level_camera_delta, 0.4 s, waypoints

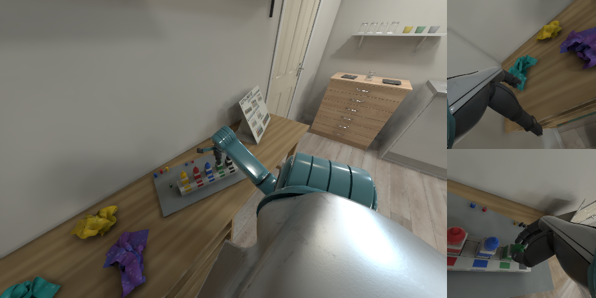R -23 481 531, -1 100 0, -6 0 100, 18, tips 15 31 124, 24 64 125, 6 65 125. L -352 455 -90, 5 100 -3, 86 -6 -50, 96, tips 15 12 123, 21 -106 124, 4 -106 125. Base. Head -60 38. Camera 1369, 0 61 79, 100 0 0

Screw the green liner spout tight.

R499500499499569499485t502516495i499493498m500491497 L500500500500500500500 B500500500
